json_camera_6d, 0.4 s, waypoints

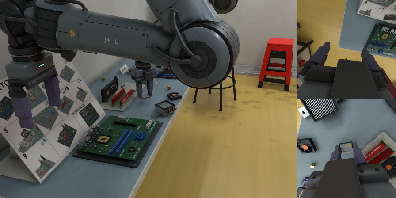R -15 -20 1233, 4 90 43, -89 23 -39, 36. L -238 27 643, 5 90 42, 27 -42 86, 94. Base. Camera 550, -5 -90 -42
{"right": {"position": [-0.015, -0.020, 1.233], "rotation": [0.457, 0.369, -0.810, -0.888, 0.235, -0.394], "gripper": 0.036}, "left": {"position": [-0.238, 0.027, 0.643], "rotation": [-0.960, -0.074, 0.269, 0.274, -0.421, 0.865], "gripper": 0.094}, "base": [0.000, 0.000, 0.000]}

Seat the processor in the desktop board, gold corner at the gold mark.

{"right": {"position": [-0.037, -0.037, 1.149], "rotation": [0.598, 0.320, -0.734, -0.800, 0.287, -0.527], "gripper": 0.030}, "left": {"position": [-0.238, 0.027, 0.643], "rotation": [-0.960, -0.074, 0.269, 0.274, -0.421, 0.865], "gripper": 0.094}, "base": [0.000, 0.000, 0.000]}
